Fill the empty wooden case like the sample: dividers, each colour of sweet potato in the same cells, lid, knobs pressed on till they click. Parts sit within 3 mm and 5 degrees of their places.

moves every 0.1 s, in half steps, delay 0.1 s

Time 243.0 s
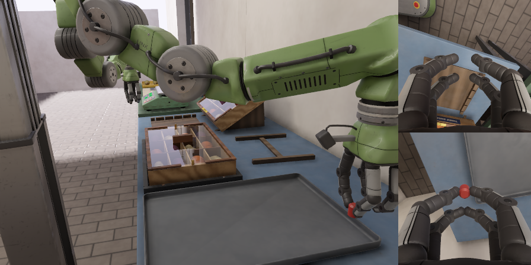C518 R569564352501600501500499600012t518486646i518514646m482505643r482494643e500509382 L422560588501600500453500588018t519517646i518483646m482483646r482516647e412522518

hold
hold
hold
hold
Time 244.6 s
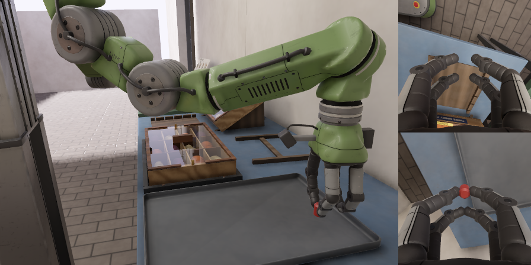C518 R556564359501600500503500600012t518486646i518514646m482505643r482494643e486515382 L426560588500600500456500590018t519517646i518483646m482483646r482516647e412522516

R433500593
R434502595
R434502595
R434500595
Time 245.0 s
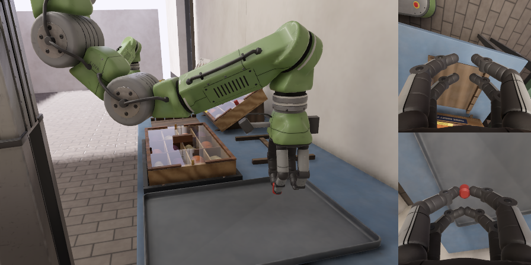C518 R543564378501600500503500600012t518486646i518514646m482505643r482494643e471522391 L426560588500600500456500590018t519517646i518483646m482483646r482516647e412522516

R432500595
R434502595
R433502593e441502518
R433502593e440494512 Le500498500
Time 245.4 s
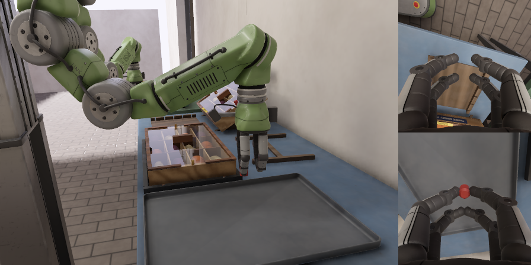C518 R530563397501600500503500600012t518486646i518514646m482505643r482494643e457525397 L426560588500600500456500590018t519517646i518483646m482483646r482516647e412522516

R434502595
R433502593
R434502593
R435502593
